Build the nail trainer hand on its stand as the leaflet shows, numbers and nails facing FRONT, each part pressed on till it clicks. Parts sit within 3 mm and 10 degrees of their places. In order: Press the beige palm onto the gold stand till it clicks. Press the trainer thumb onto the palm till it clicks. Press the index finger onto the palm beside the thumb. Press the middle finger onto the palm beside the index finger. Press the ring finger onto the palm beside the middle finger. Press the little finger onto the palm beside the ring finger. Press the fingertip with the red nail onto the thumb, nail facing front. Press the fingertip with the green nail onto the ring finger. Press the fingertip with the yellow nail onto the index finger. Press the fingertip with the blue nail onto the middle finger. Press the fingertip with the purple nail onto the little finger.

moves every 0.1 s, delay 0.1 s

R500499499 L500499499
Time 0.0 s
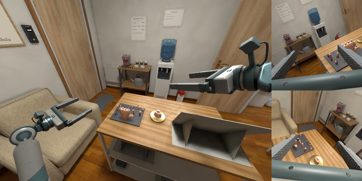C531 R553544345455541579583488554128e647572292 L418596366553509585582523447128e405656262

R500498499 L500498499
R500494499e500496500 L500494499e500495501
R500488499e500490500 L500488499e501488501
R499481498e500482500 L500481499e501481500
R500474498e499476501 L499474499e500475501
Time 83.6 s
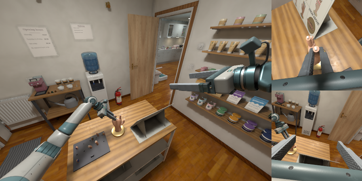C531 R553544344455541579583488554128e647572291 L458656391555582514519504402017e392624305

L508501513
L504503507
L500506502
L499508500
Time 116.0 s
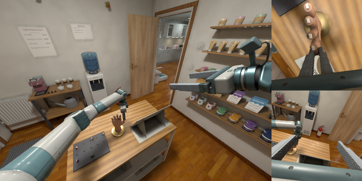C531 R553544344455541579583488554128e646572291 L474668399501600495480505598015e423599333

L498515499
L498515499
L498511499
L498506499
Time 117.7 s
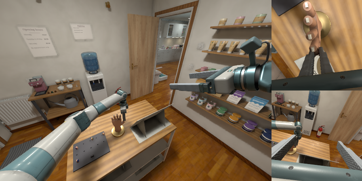C531 R553544344455541579583488554128e646572291 L474670399501600495480505598017e423600333

L499499498500500500500
L500498498
L500490498e501492504
L500479498
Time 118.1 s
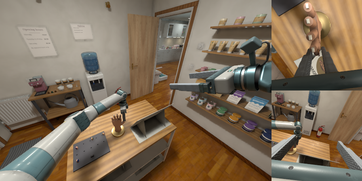C531 R553544344455541579583488554128e646572291 L474669399501600495480505598028e423600332

L498461498
L495446497
L488437493
L477438488
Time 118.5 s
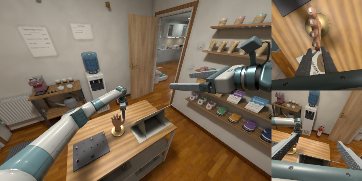C531 R553544344455541579583488554128e646572291 L474657398501600496480504598028e420595334

L462453481499503501500
L449472474499507502500
L441493471499518506500e451494484
L438508471499528509500e451489483
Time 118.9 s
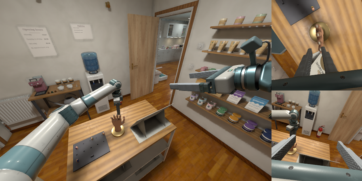C531 R553544344455541579583488554128e646572291 L462643393500600496484504599028e409589333

L440519473500536512500e455488483
L443525475501540513504
L446530476502541514500
L448532478504541514500
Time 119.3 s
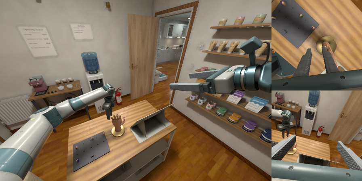C531 R553544344455541579583488554128e647572291 L444649385486599500521503598032e393586327

L450534480506541513500
L452536482507542512500
L454537483508542511500
L456539484509542510500
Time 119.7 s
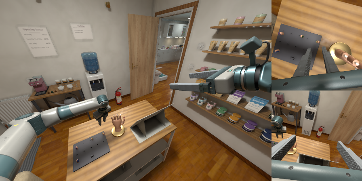C531 R553544344455541579583488554128e647572291 L428660379475596515561503579032e380588318

L458539485511541508500
L460540485512541507500
L462541486513542505500
L464542486513541504500
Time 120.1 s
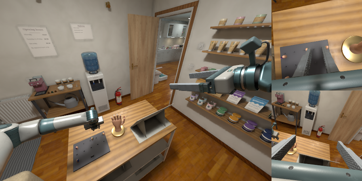C531 R553544344455541579583488554128e647572291 L415673375478590537590503544032e365590304

L466545487513539502500
L468547487511534501500
L474542490508524500500
L482534494505514500500
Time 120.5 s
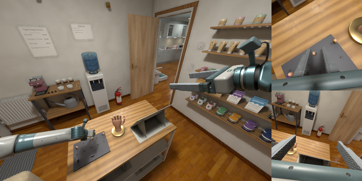C531 R553544345455541579583488554128e647572291 L404688372495584554600503505032e353590287

L490521497
hold
L499503499
hold
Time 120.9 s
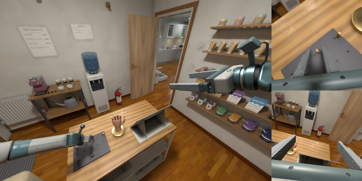C531 R553544345455541579583488554128e647572291 L401695371500582557600503497032e351592282

hold
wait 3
L502499500
hold
hold
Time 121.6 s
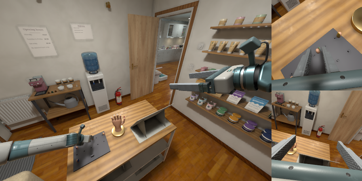C531 R553544345455541579583488554128e647572291 L401695371500582557600503497032e351592282

hold
hold
L501506501
L502514503
L502522506
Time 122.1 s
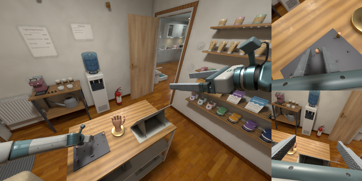C531 R553544345455541579583488554128e647572291 L401695371500582557600503497032e351592283

L501525507500499500500
L500521506
L500515504
L500508501500500500500
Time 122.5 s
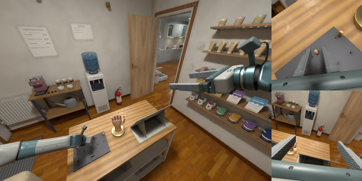C531 R553544345455541579583488554128e647572291 L401703374499582557600503497032e354597285

hold
L500500499
hold
L500499499500500500468
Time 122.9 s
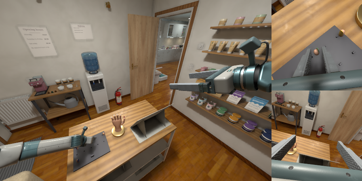C531 R553544345455541579583488554128e647572291 L401705374499582557600503497032e355598286

hold
hold
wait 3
L501491500
L504481501500499500500e498489505
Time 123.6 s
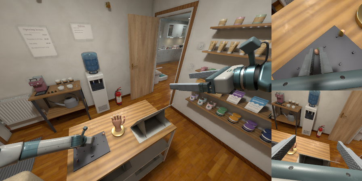C531 R553544345455541579583488554128e647572291 L401705374500582557600502497015e355598286

L512467506500494500500
L520456510500488500500
L528448514500478500500
L532445516500469500500
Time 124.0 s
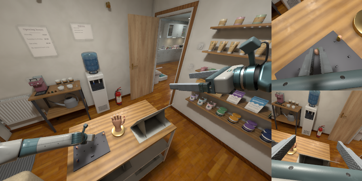C531 R553544345455541579583488554128e647572291 L404697376497582557600502502015e355595288

L534445517500463500500
L536446517499460500500
L537446517499459501500
L539447516499459501500
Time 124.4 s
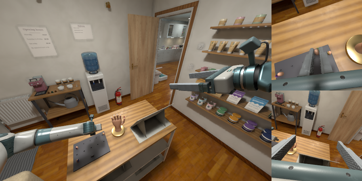C531 R553544345455541579583488554128e647572291 L414681381478583552593501537015e364596299

L540448516500459501500
L542449516500459501500
L543451516500459501500e579493555
L546453516499459500500e581479554
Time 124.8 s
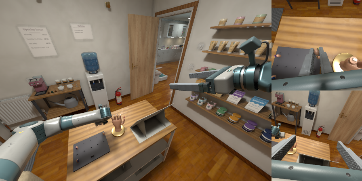C531 R553544344455541579583488554128e647572291 L426665387458583537568502573015e383598316

L548456516500463500500e579464551
L548459517500468500500e575454545
L541469515500478500500e562457534
L531478513e546466523
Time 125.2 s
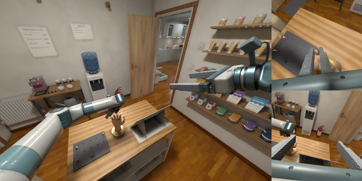C531 R553544344455541579583488554128e646572291 L440651392446583516533503594015e407589332

L518489508e526478512
L508494504501499500500e513490505
Le506496502
hold
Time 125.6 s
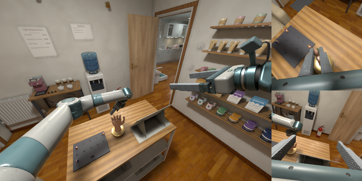C531 R553544344455541579583488554128e646572291 L448646396445583510522503597015e417580338

hold
hold
hold
L499500498
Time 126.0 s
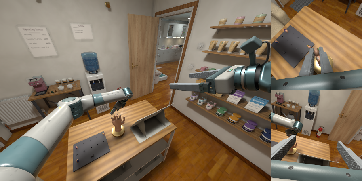C531 R553544344455541579583488554128e646572291 L449646396445583511522503597015e418580338

L498500498
hold
hold
hold
hold
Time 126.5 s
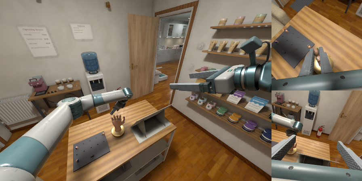C531 R553544344455541579583488554128e646572291 L448646396445583511522503597015e418580338

L503499497
L507499496500501500500e508495503
L510500496499502500500e511493504
L510501496e511491504
L507503497e509493503
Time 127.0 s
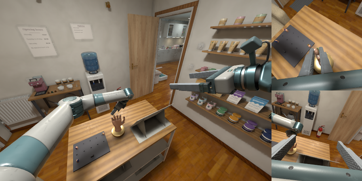C531 R553544344455541579583488554128e646572291 L451646395445583511524503597015e419579338

L504504498e508493503
L501507499e506495502
L499508499e505495502
L498509499
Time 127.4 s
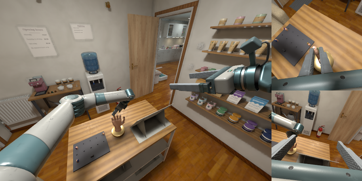C531 R553544344455541579583488554128e646572291 L452648395445583511524504597015e421576339

L499510499
L499513498
L499516498
L499515499
